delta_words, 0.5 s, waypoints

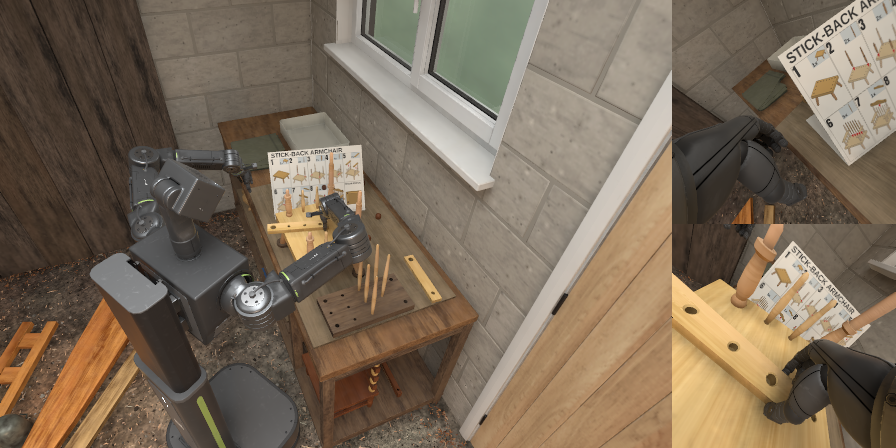R -27 1056 1144, 0 100 0, -15 0 99, 24, tips 13 13 105, 12 63 105, 5 36 63, -8 34 55, -18 33 50. L -340 1026 1335, 20 98 -7, 13 -10 -99, 52, tips 13 -7 104, 17 -72 105, 3 -72 105, -10 -72 102, -23 -74 92. Base. Camera 1243, 1 68 73, 100 -2 0

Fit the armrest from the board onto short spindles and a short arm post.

R right 2 up 32 away 1 close 17t500511499i501490498m500500495r500500496l501500496 L open 1t500500500i500500500m500500500r500500500 B500500500
